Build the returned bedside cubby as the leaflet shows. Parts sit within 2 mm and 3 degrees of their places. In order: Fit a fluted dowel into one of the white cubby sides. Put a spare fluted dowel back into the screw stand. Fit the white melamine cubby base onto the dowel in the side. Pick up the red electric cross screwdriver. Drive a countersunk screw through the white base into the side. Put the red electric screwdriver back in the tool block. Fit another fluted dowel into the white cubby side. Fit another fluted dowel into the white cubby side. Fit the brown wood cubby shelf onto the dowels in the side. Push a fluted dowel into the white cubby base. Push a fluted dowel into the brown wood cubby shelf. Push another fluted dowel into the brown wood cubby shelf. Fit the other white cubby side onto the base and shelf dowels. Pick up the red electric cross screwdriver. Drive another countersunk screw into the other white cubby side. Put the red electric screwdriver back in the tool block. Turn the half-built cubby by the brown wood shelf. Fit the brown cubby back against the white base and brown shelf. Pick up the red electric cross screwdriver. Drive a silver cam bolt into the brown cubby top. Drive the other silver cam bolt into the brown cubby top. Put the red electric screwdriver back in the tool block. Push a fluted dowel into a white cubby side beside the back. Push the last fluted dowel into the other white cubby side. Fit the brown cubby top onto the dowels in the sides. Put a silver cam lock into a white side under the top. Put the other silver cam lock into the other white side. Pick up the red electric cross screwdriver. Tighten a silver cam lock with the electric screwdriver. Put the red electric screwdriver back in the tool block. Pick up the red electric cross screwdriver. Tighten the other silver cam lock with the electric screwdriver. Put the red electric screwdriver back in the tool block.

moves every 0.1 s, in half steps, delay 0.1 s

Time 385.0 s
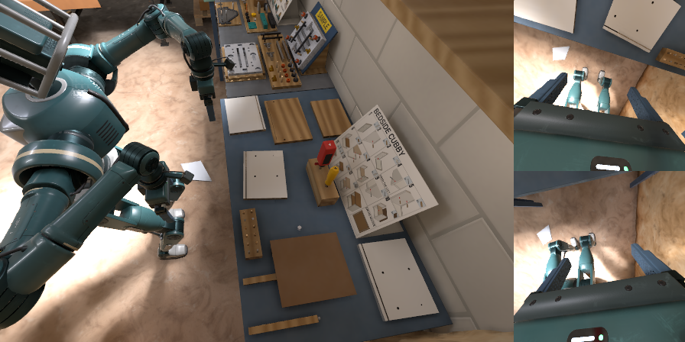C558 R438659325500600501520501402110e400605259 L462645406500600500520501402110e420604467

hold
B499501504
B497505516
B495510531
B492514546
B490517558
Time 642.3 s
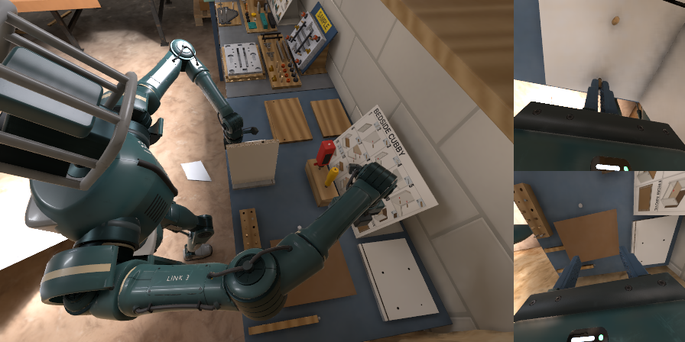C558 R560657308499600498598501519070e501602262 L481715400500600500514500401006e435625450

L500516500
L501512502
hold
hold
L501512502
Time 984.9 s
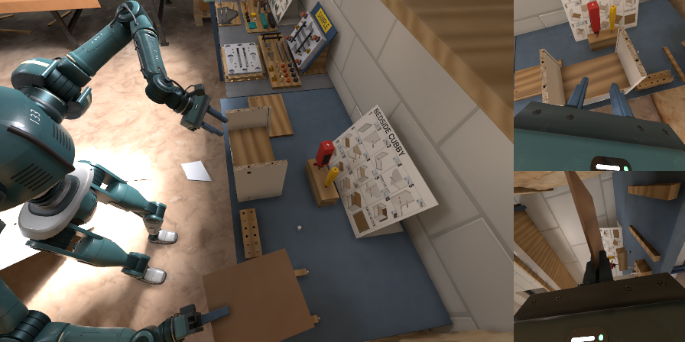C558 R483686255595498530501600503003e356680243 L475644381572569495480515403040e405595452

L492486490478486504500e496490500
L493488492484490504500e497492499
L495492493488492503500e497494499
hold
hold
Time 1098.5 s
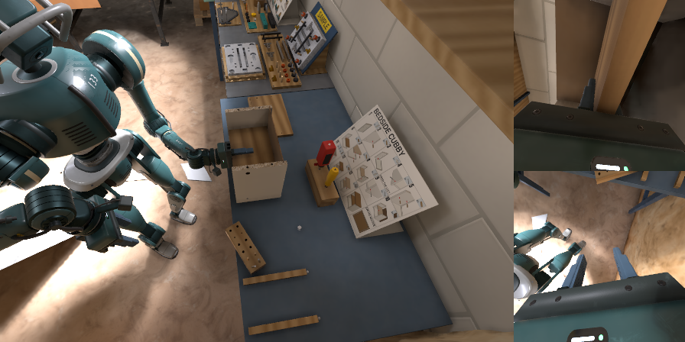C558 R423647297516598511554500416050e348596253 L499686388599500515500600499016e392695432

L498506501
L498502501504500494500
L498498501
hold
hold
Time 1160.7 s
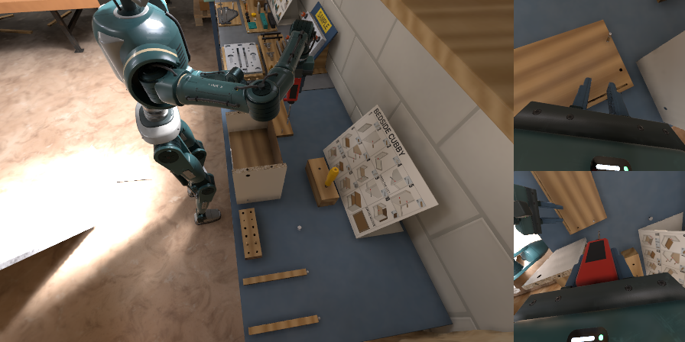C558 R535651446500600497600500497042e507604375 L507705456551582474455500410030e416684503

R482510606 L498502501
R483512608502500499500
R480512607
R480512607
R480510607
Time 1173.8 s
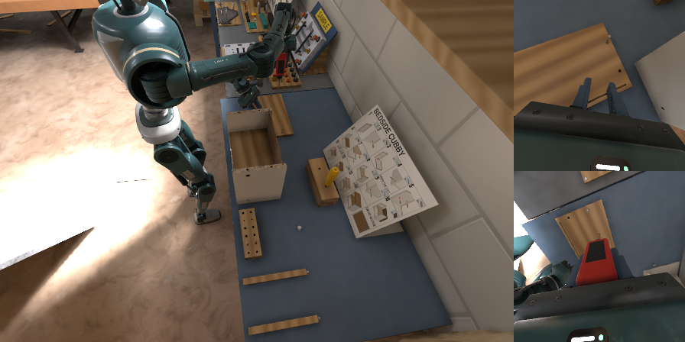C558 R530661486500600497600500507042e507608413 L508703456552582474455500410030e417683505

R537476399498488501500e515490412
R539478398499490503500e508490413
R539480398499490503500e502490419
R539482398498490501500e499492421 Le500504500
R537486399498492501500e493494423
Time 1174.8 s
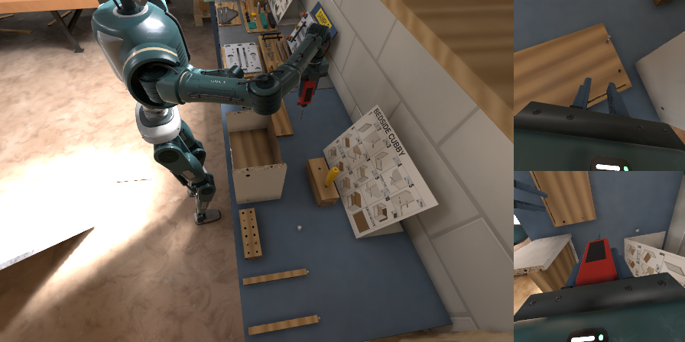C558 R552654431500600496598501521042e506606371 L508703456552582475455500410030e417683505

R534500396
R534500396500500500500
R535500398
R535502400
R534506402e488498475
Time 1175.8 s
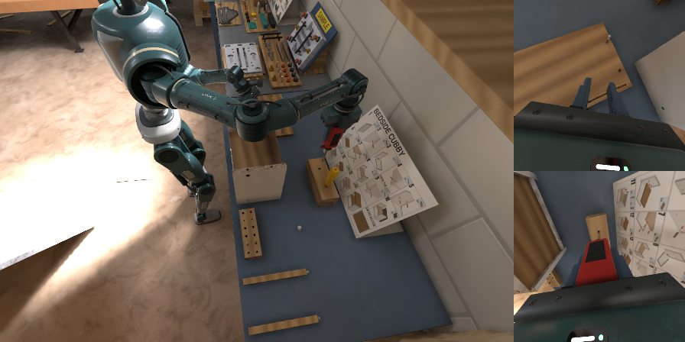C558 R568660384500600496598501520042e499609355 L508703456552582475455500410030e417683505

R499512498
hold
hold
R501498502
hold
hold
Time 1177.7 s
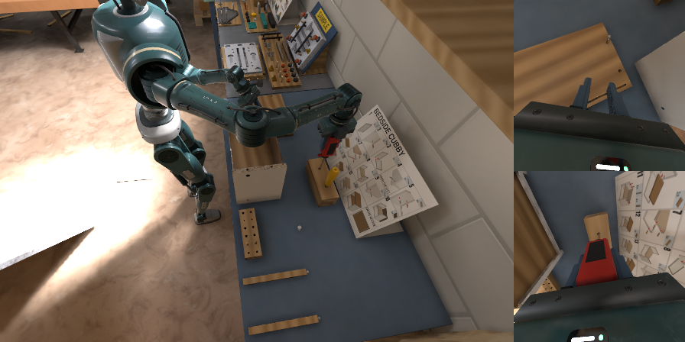C558 R567670384500600496598501519042e499612355 L508703456552582475455500410030e417683505

R499498498
hold
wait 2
R498506501
R498516501
R500532500
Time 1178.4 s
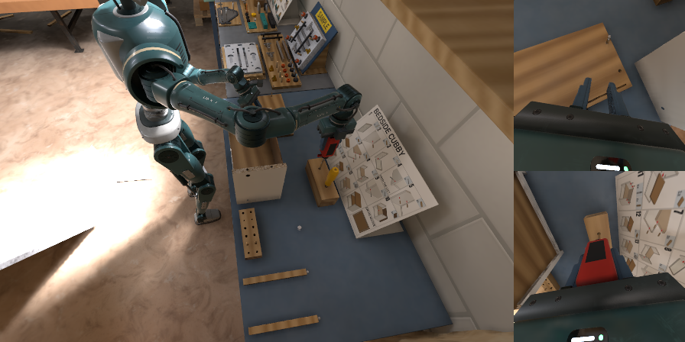C558 R567672384500600496598501519042e499613354 L508703456552582475455500410030e417683505

R500544500
R500548500
R500542500
R500528500
R498514501500500500528
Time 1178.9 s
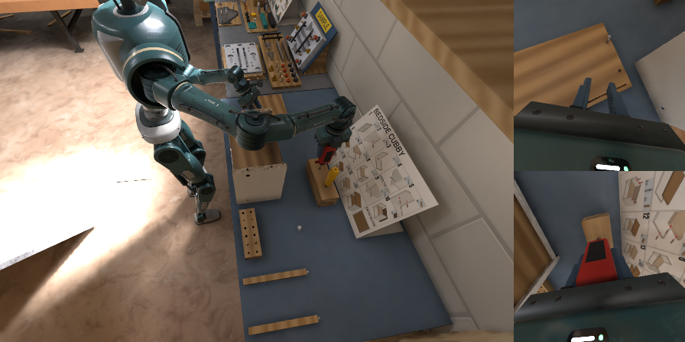C558 R567683384500600496598501519042e499618356 L508703456552582475455500410030e417683505

R500506500
hold
hold
hold
hold
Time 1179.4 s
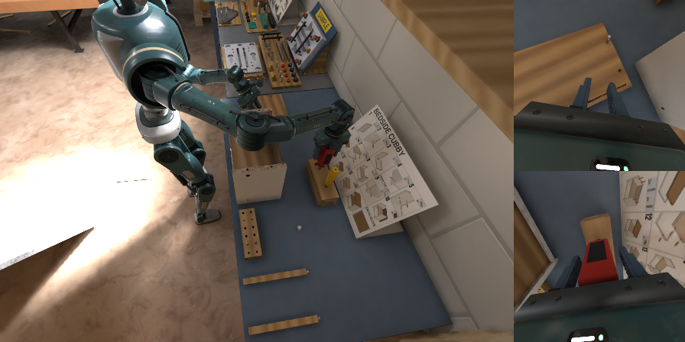C558 R567684384500600496598501519070e499618356 L508703456552582475455500410030e417683505

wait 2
Re500494500
R500492500
R498478501
R499454503
R501430504
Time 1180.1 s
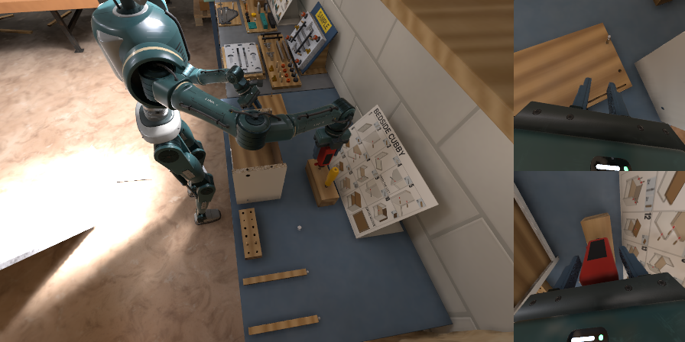C558 R567679384500600496598501519070e499616355 L508703456552582475455500410030e417683505

R500414504
R499412503
R501422502e501466502 Le500502500
R501440502
R499464503
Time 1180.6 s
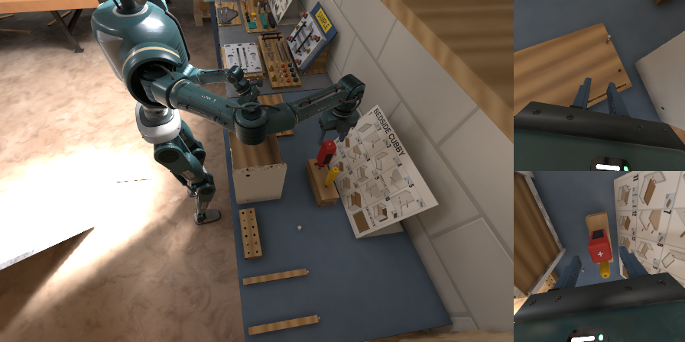C558 R567659385500600496598500519070e499608355 L507703456552582475455500410030e417683505

hold
R500498500
hold
hold
hold
R496500495500502500460
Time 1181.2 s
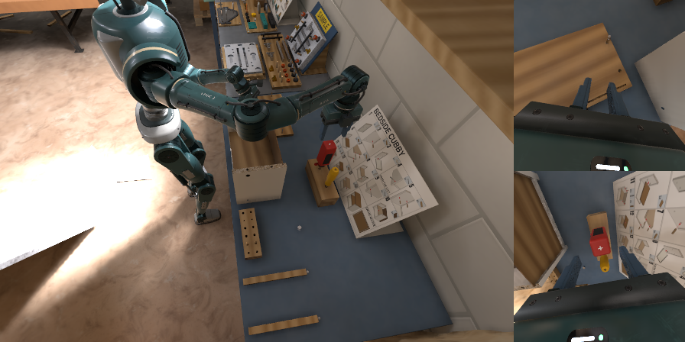C558 R567656385500600496598501519070e499607355 L508703456552582475455500410030e417683505

R489500489500506500460
R476498471502512499460
R460494454502516499460
R442492435502522499467
R432490426502526499500
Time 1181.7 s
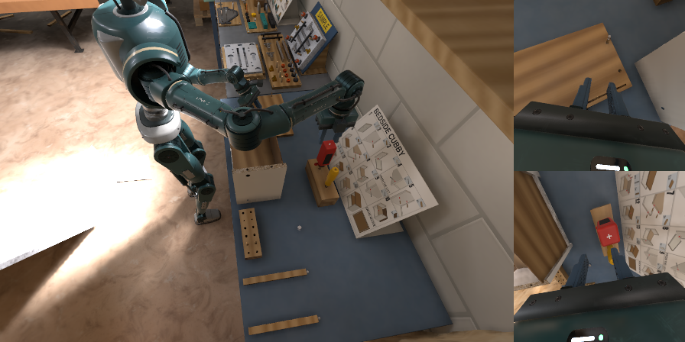C558 R559655375501600497600500507033e491607344 L508703456552582474455500410030e417683505

R427492419501528502500
R427494419501528502500
R427496419503530501500
R426498417503530501500
R426500417503528501500
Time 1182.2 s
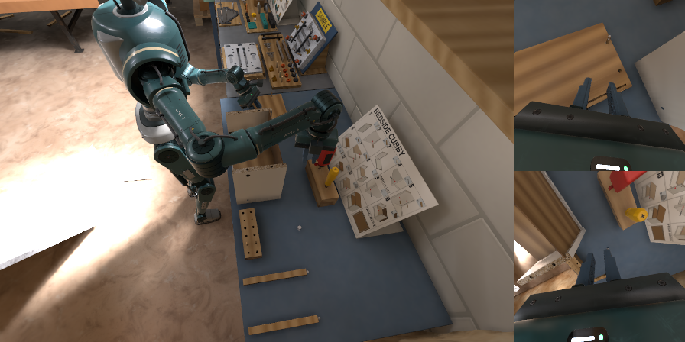C558 R539653353500600498598499480018e470609326 L508703456552582474455500410030e417683505

R427502419500528500500
R428506421500528500500
R431514424503528501500e419510476 Le502500499
R438534430503524501500
R446554440500520500500
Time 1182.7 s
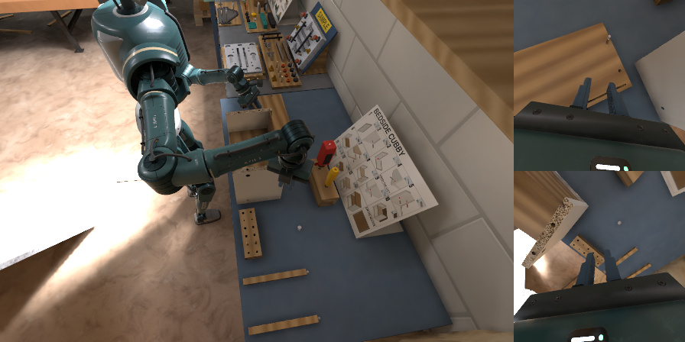C558 R519658330500600499589500454018e447610318 L508703456552582475455500410030e417683505

R453572446500518500500
R457584452500518500500
R458590454500516500500
R459590456500516500500e470506499 Le500500500
R459590456500516500500
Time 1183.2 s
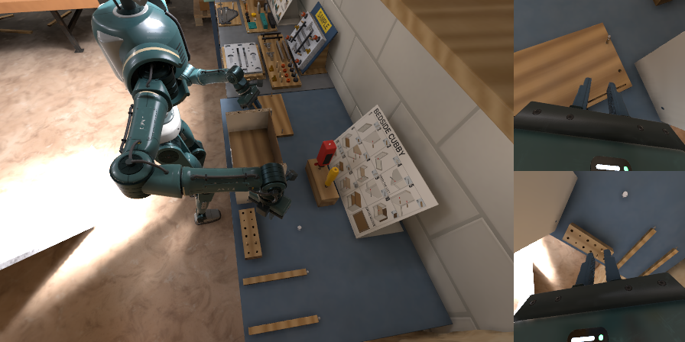C558 R508682317500600500580500440018e435610317 L508703456552582475455500410030e417683505

R463588456502514499500
R469582465500512500500
R476572473499510498500
R485556484
R493540492500502500500
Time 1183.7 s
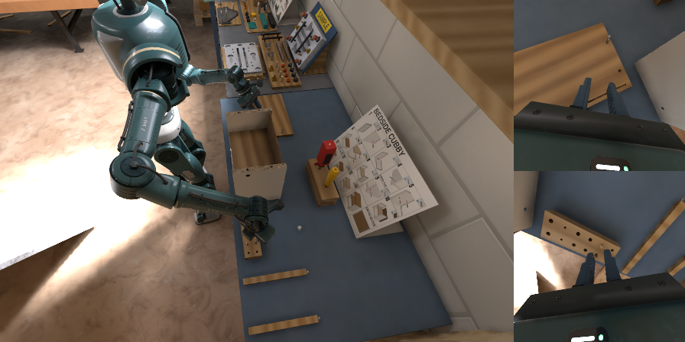C558 R502700310501600500575500434018e435611317 L508703456552582475455500410030e417683505

R497524499
R500510500
R501502502e498506501
hold
R500500500
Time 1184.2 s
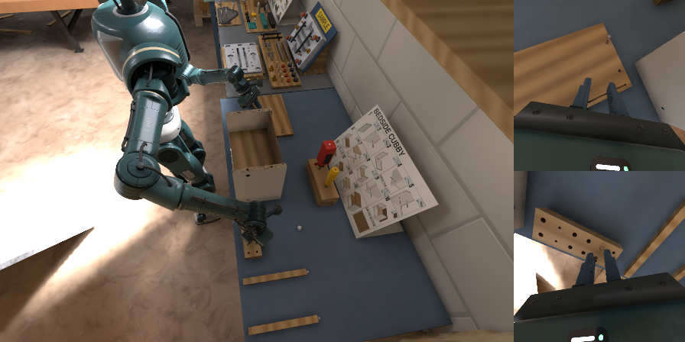C558 R501703310500600500575500433018e436612317 L508703456552582475455500410030e417683505

hold
hold
R502504499
R501508497
R503514497
R503520497
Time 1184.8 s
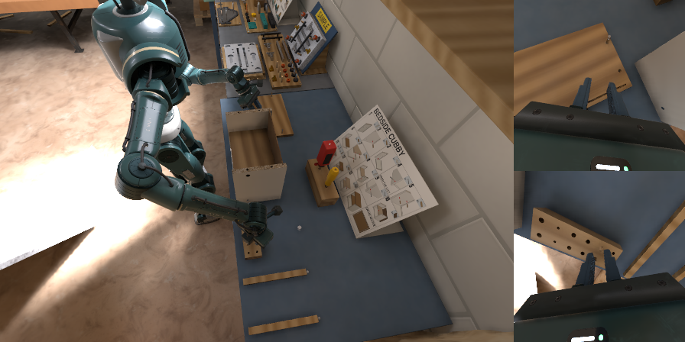C558 R502706309500600500575500433018e437612317 L508703456552582475455500410030e417683505

R503526497
R501526497
R500520500
R500512500
hold
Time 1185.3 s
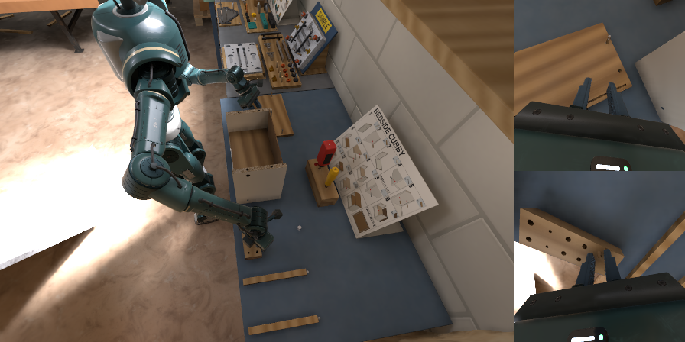C558 R502711309500600500575500433018e441612317 L508703456552582475455500410030e417683505

hold
R500500500500500500482
hold
hold
hold
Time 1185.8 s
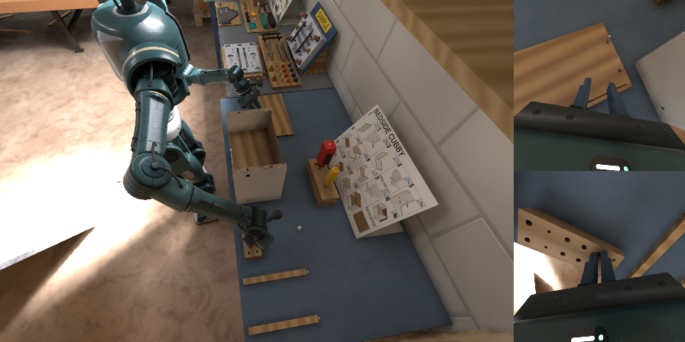C558 R502711309500600500575500433006e441612317 L508703456552582475455500410030e417683505

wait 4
R500496500
R500490500
R498474501
R500458500
R500436500
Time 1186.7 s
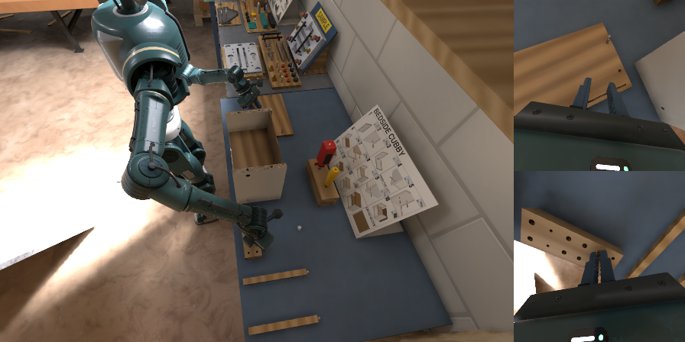C558 R502705309500600500575500433006e438612317 L508703456552582475455500410030e417683505

R501418502e456498498
R501406502e459498499
R500396500e470494499
R502392499e474490500
R503392501e485496500
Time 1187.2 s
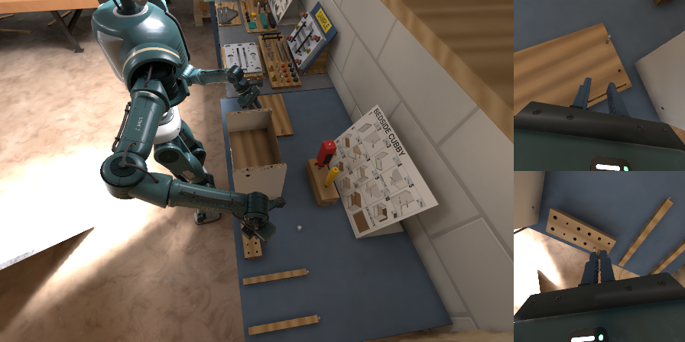C558 R502679309501600500575499434006e428610317 L508703456552582475455500410030e417683505

R501390502
R501392502
R501400508
R504410522
R505434545
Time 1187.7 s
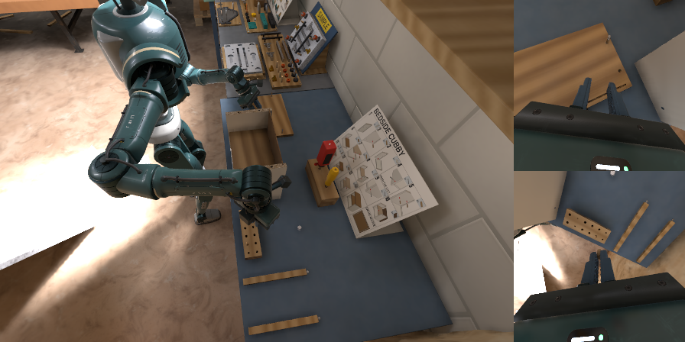C558 R502651311501600500575499434006e427608317 L508703456552582475455500410030e417683505

R504456569
R504478591e511492500
R505490605e517492500
R505496610
R506498612
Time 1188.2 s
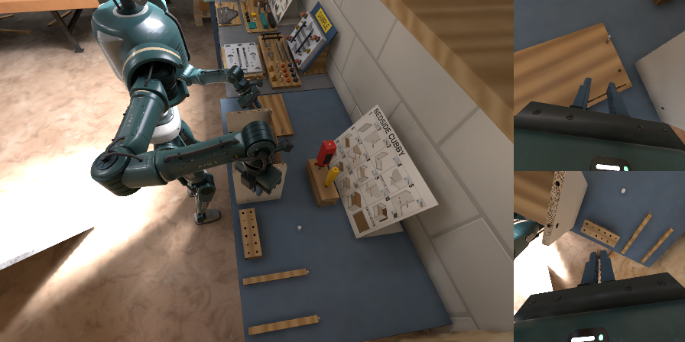C558 R503645332500600499575499434006e431606317 L508703456552582475455500410030e417683505

R506500612
R506498612
R504498613
R506498612
R506498612
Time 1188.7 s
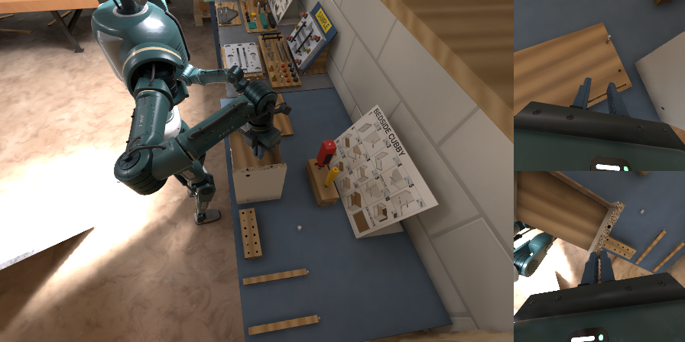C558 R504645362500600499575499434006e447606318 L508703456552582475455500410030e417683505

R505498610
R503498611
R503498611
R505498610e602504556 Le502500499
R506498612e599498566
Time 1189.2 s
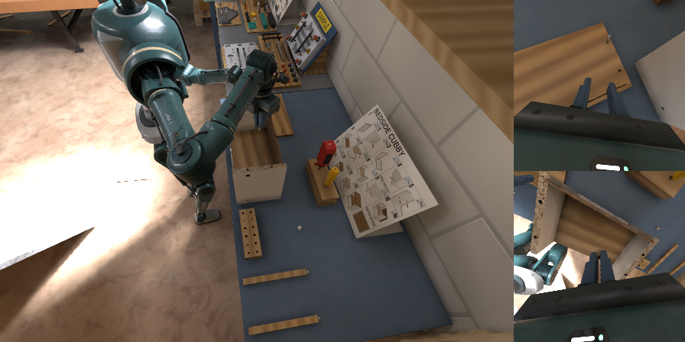C558 R504644395500600500575500434006e474609329 L508703456552582475455500410030e417683505

R506498607
R504502602499500498500
R503512583
R502522564
R501528536
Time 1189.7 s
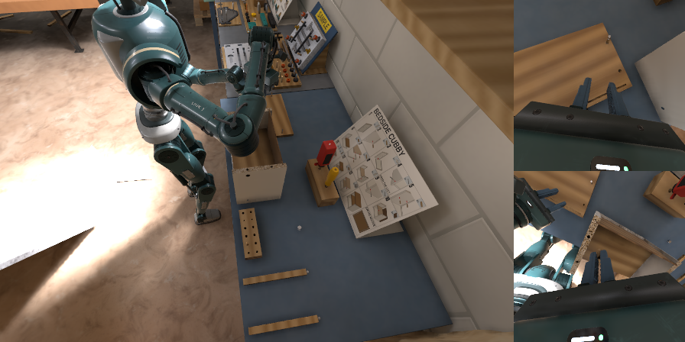C558 R505646420500600499575499434006e494609348 L508703456552582475455500410030e417683505

R502528516
R500522504
R500512500
hold
hold
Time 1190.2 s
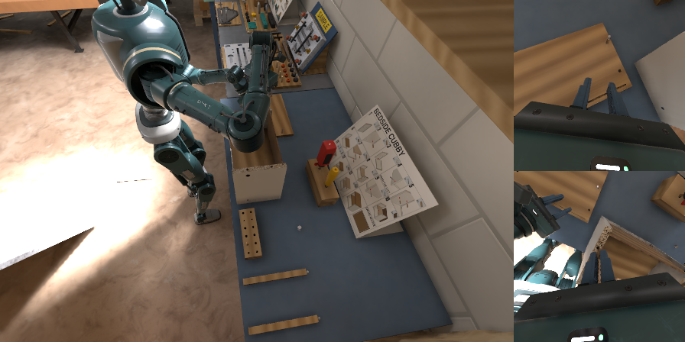C558 R505651422500600500575499434006e495611349 L508703456552582475455500410030e417683505

R500500500
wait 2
R498500501
R496502501
R496504500
R496508500
R496514500
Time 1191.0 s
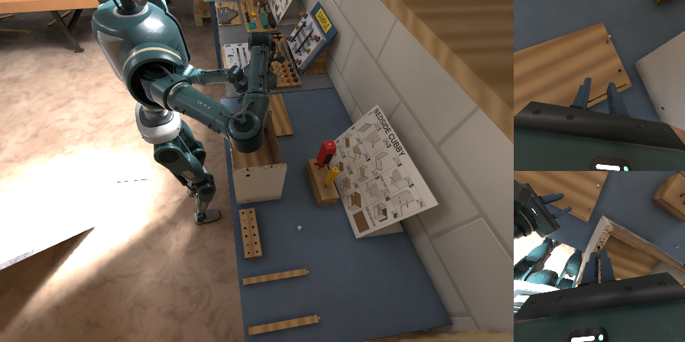C558 R504652422500600500575499434006e495612349 L508703456552582475455500410030e417683505

R497520499
R500518500
R500510500
R500504500
hold
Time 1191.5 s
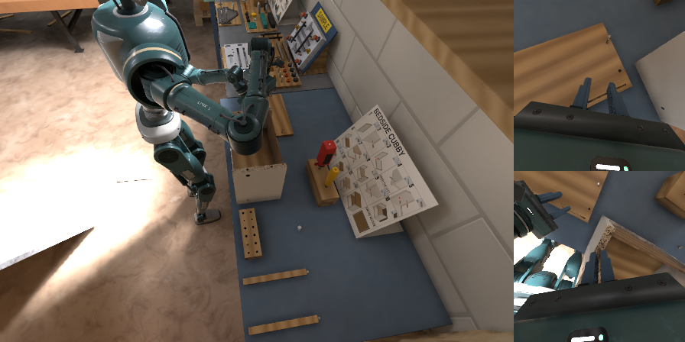C558 R504656422500600500575499434006e495613348 L508703456552582475455500410030e417683505

hold
hold
R500504500
R500508500
R500514500
R500518500
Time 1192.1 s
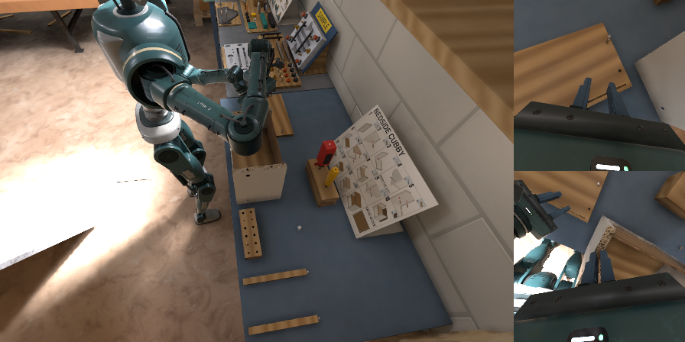C558 R504657422501600500575499434006e494614348 L507703456552582475455500410030e417683505

R500518500
R500516500
R500514500 L500502500
hold
hold
hold
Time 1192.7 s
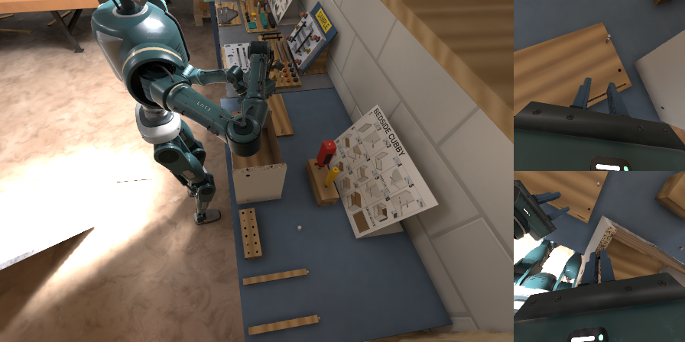C558 R504658422501600500575499434006e494614348 L507703456552582475455500410030e417683505

R500510500
R500506500501500502510
R500500500501500502508
R500494500
R500484500
R502478499
R507484495
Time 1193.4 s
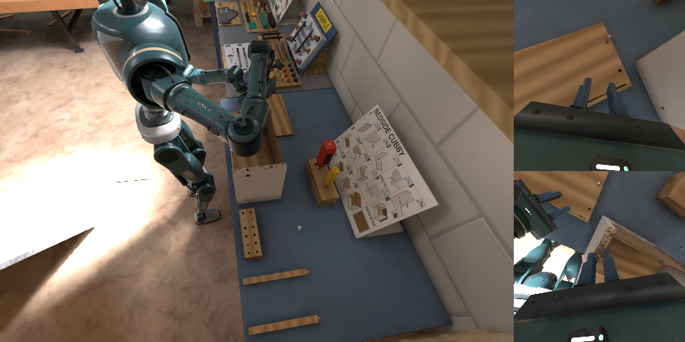C558 R504656422500600500575500434014e494613348 L507703456552582475455500410030e417683505

R510494494
R508506493
R507516495
R504524499
R502530499
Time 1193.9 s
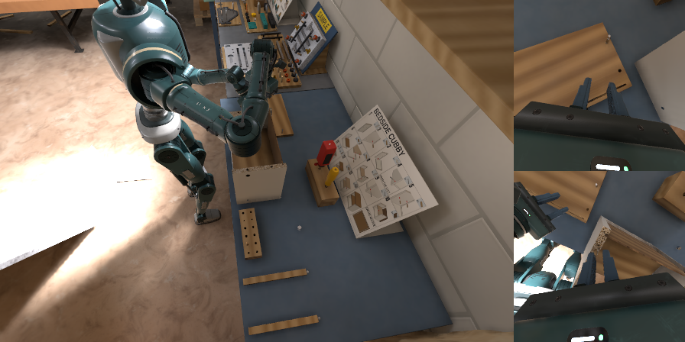C558 R506656420500600500575500434014e493613347 L507703456552582475455500410030e417683505

R502540499
R502546499498500501500
R502546499
R502546499e499506498
R502544499e499504498
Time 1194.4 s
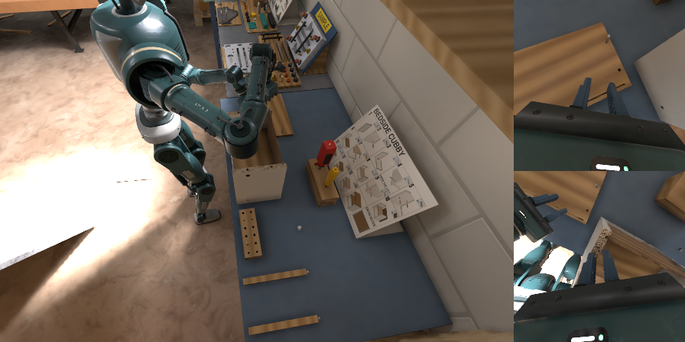C558 R506659420501600501575500434014e493614346 L507703456552582475455500410030e417684505

Re500510500
hold
hold
R502530499
R502516499
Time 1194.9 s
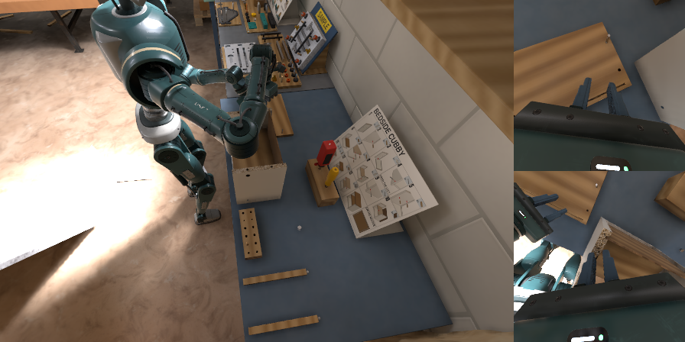C558 R506659420501600501575500434014e493614346 L507703456552582475455500410030e417684505

R502488499
R502458499
R499438492
R495440476
R493464445
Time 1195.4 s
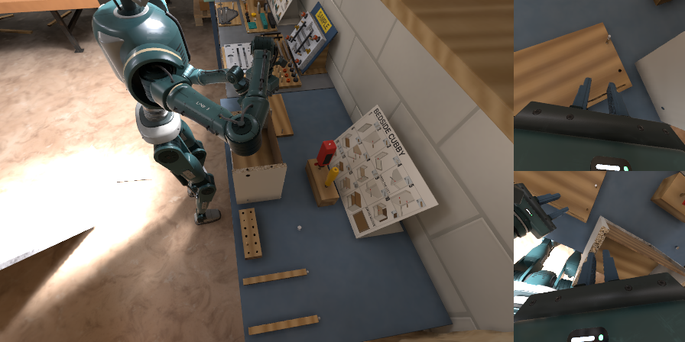C558 R506650419500600500575500434014e493610346 L507703456552582475455500410030e417684505

R491488413500500500504
R487502397
R485506392
R487508391
R487510391499500503500
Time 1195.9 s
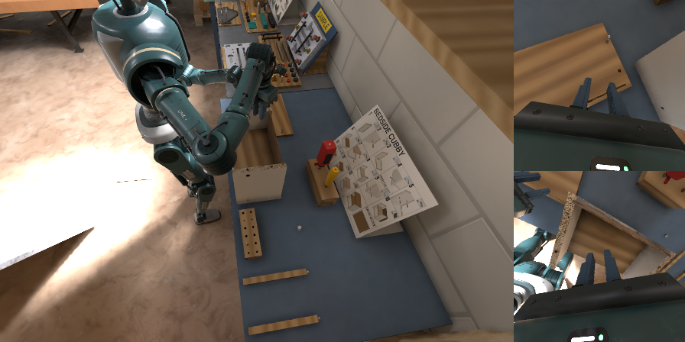C558 R503648391501600500575499434018e469609326 L507703456552582474455500410030e417684505

R487510391
R487508391
R486508389
R487508391e405498484
R486508389
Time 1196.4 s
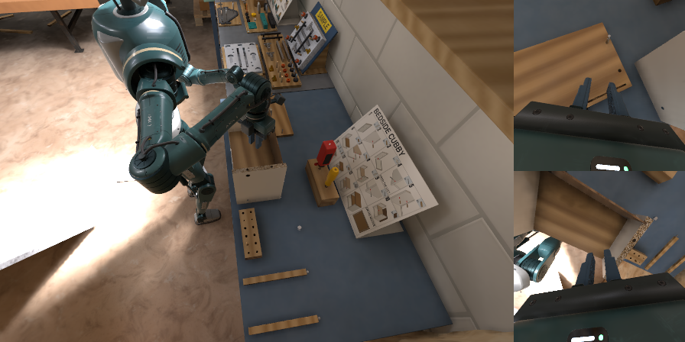C558 R500650361500600500575500434018e440606317 L507703456552582474455500410030e417683505

R487508391
R487510391
R488510393
R487516397e458504504
R488528406498500501500
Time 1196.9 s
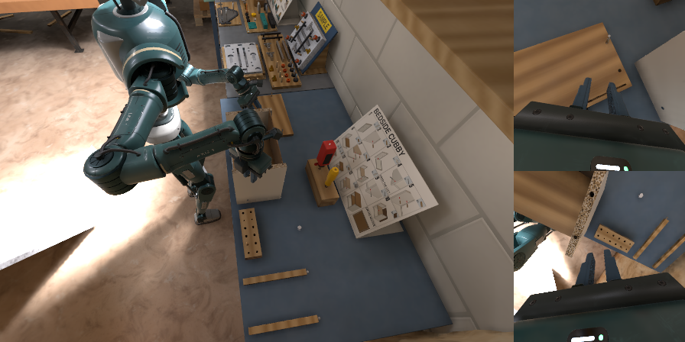C558 R496653332500600500575500434018e423606317 L507703456552582474455500410030e417683505

R490556426
R494582447
R495596459
R494602464e504512499
R494604464497500499500
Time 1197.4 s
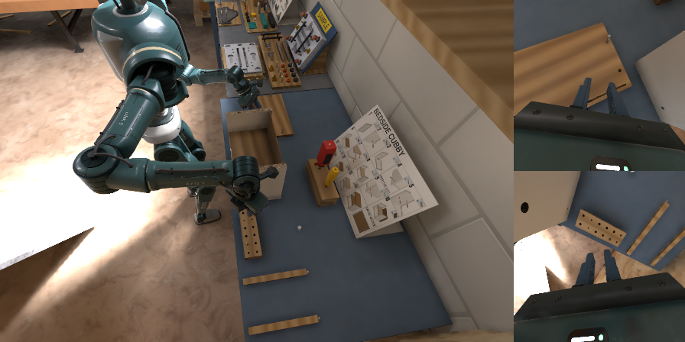C558 R495672318499600500575500434018e421607318 L507703456552582475455500410030e417683505

R497602465
R495602465
R496596467
R497584475e533516496
R499568486e530518499 Le502504499
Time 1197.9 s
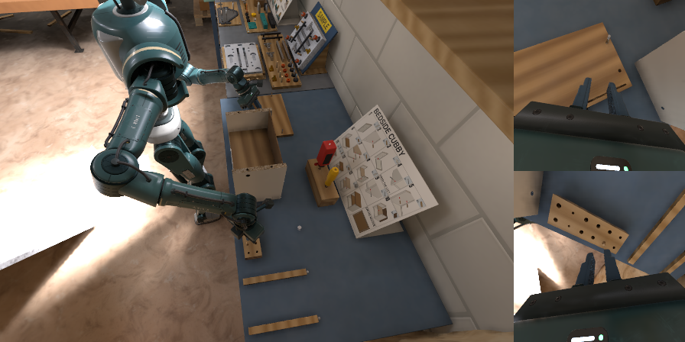C558 R494699309499600499575500434018e429610317 L507703456552582475455500410030e417683505

R500546496
R500526500
R498512501
hold
hold
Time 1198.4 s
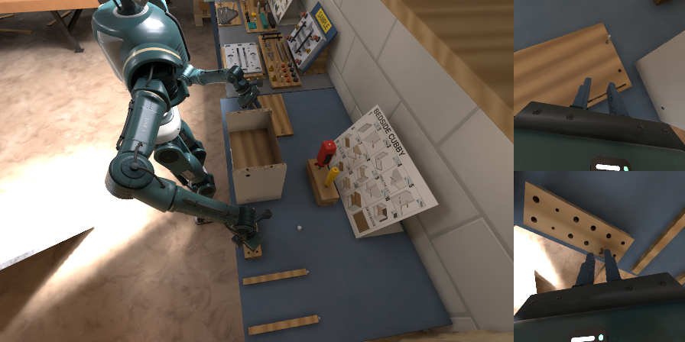C558 R494708308500600499575499434018e432611317 L507703456552582475455500410030e417684505

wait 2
R502498499
R502496499
R504496500
R506498500
R506506498
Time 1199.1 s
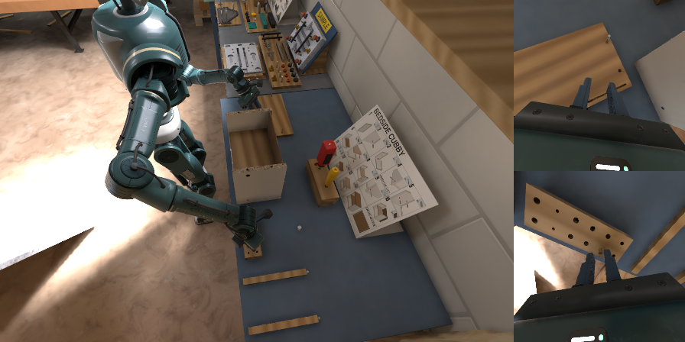C558 R494707308500600499575499434018e433611317 L507703456552582475455500410030e417684505

R502516499500498500500
R500516500
R500512500
hold
hold
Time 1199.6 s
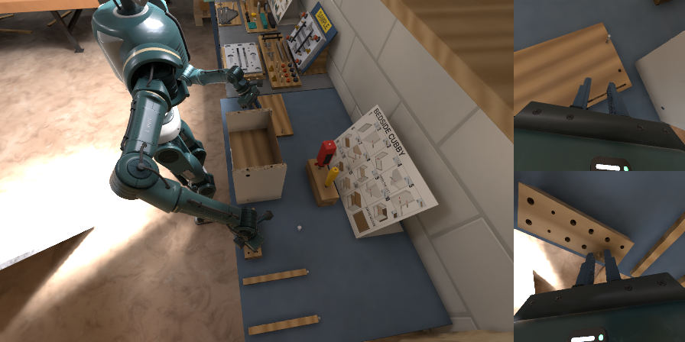C558 R495711307500600499575499434018e435611317 L507703456552582475455500410030e417684505

R500500500
R500500500500500500482
hold
hold
hold
hold
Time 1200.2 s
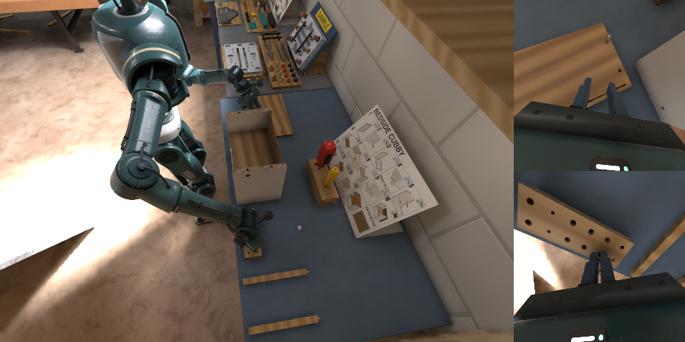C558 R495711307500600499575499434006e435611317 L507703456552582475455500410030e417684505

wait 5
R500496500
R500490500
R500474500
R500458500
R500438500
R501420502e461494500
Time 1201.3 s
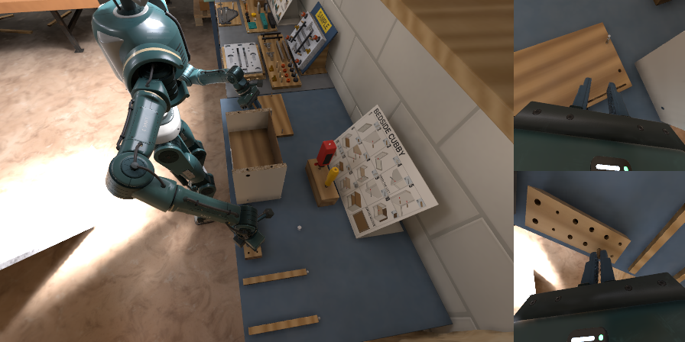C558 R495701307500600499575499434006e430610317 L507703456552582475455500410030e417684505

R500404500e460494503 Le499498498
R502396499e467490503 Le497500499
R500392500501502502500e474488504
R500392500e480488504
R503392501e488488503
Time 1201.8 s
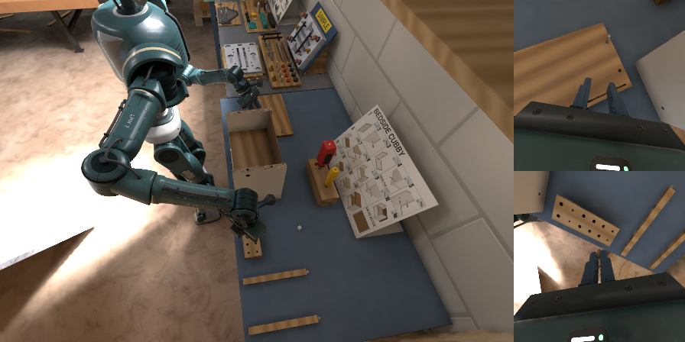C558 R495676307500600498575499434006e421607318 L507703456552582475455500410030e417683504

R503392501e498492501
R506398509
R511410522
R520436546
R531458567
